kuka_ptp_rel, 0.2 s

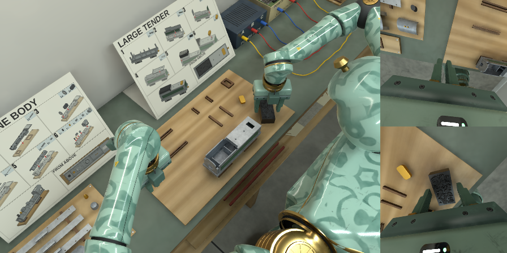R joints 105 47 -110 122 -121 89 -86, 409 -190 41, 0 0 -100, -70 -71 0, 62. L joints 117 64 -97 119 140 -116 94, 420 290 179, 0 0 -100, 1 -100 0, 10. Torso joints 295. Base. Camera 88 438 948, 42 -36 -83, -70 -71 -4

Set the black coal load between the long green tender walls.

R: PTP_REL {A1 0.04, A2 0.02, A3 0.02, A4 0.09, A5 0.03, A6 0.06, A7 0.04}
R: GRIP(27.7)
